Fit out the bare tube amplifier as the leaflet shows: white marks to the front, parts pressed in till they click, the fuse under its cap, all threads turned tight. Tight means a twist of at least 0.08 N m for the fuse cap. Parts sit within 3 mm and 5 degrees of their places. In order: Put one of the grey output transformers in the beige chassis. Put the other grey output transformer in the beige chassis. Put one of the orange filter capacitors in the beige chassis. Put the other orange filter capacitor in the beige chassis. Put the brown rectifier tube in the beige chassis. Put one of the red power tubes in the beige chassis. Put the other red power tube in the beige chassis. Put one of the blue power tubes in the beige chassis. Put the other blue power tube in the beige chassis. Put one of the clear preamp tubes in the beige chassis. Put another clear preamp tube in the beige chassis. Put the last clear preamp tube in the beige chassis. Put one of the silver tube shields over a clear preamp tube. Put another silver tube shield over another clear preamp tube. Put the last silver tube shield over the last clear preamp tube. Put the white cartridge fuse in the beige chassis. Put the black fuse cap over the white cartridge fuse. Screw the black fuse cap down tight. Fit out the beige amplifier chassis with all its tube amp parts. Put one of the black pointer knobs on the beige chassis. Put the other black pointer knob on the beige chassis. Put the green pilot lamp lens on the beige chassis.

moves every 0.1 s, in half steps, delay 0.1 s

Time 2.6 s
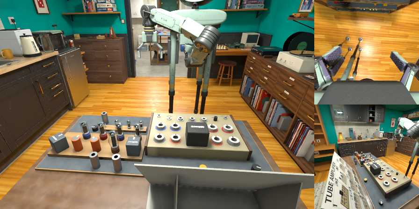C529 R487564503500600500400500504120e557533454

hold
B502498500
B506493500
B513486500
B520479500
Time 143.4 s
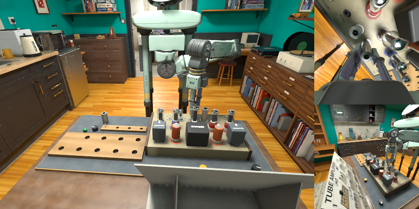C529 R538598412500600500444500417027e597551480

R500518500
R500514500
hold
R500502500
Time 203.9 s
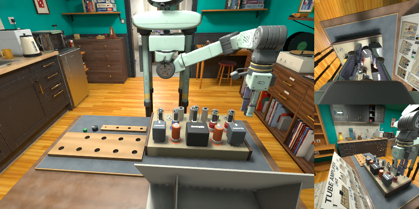C529 R582584381501600500480500402026e591540470

R494498573501424502500e517512565
R493506575501424502500e510502572
R493520582501424502500
R493536582501430502500e508512580
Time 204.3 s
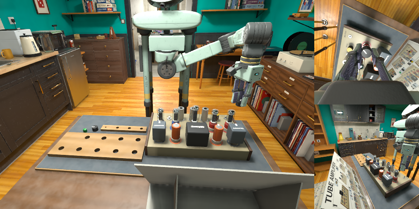C529 R580583397501600499535499406026e594541485

R493556571501444502500e517540568
R495574555501458502500e514544555
R497578533501476502500
R498570515501490502500
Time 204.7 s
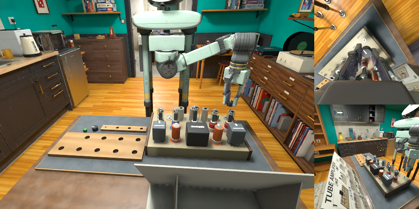C529 R579594412501600500571499430026e596546500

R499552506
R501530502
R500514500
hold
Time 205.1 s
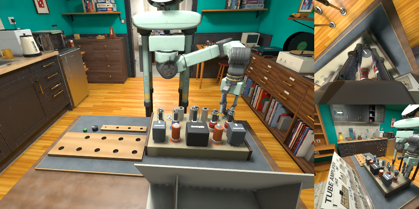C529 R579605414500600500574500433026e597551502

hold
hold
R502504499500498500500
R502508499
R502512499
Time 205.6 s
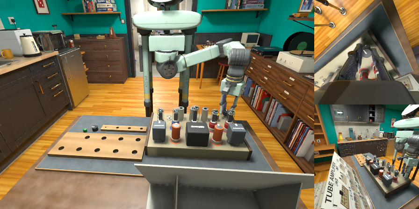C529 R579606414500600500575500433026e597552502

R500512500
hold
hold
hold
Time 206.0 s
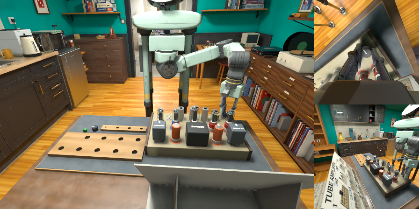C529 R579608414500600500575500434026e598553502

R500508500
R500514500
R500516500
R500514500
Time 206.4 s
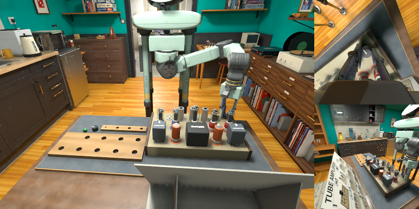C529 R579610414500600500575500434026e598553502

R500514500
R500516500
R500518500
hold
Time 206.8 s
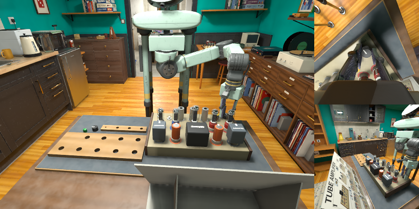C529 R579611414500600500575500434026e598554502

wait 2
R500508500
R500498500
hold
R500496500
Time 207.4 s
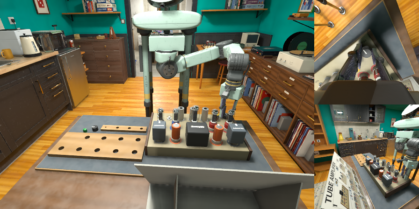C529 R579611414500600500575500434026e598554503

hold
hold
R500500500500500500500
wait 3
R500500500500500500513
hold
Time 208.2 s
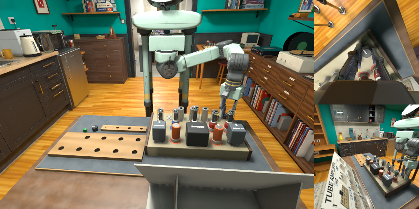C529 R579611414500600500575500434026e598554503

hold
hold
hold
hold
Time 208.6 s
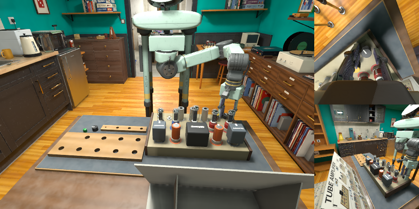C529 R579611414500600500575499434039e598554503

R500492500
R500472500
R493452500
R479438501
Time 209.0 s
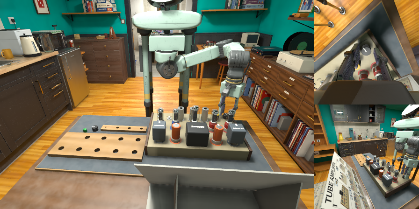C529 R579607414500600499575499434039e598553503

R457436499
R423446499503502501500
R393458499503504501500
R381476499500504500500
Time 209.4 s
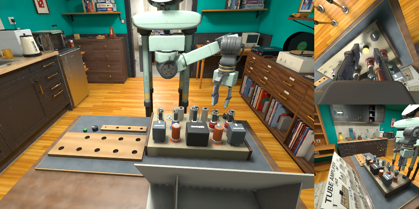C529 R566594414500600500574500433039e595545500

R374486499500504500500e497490438
R372494500501504502500e497498424
R367500499501504502500e493498410
R372504500501504502500e488502401
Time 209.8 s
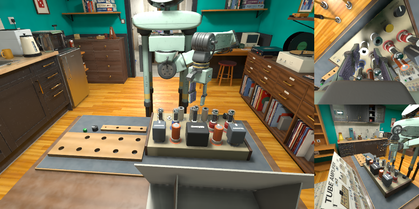C529 R539591414501600500572499431039e594541487

R374508499499504503500e479508392
R371510498499504503500e469508383
R372512500501506502500e457516371
R370516499501506502500e443510373
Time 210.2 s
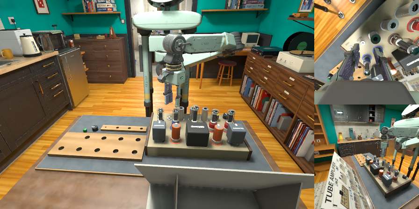C529 R511593413501600500570499428039e589540464

R374518499499504503500e429516377
R371518498499504503500e416510382
R373520497499506503500e405512390
R373524497e394520396
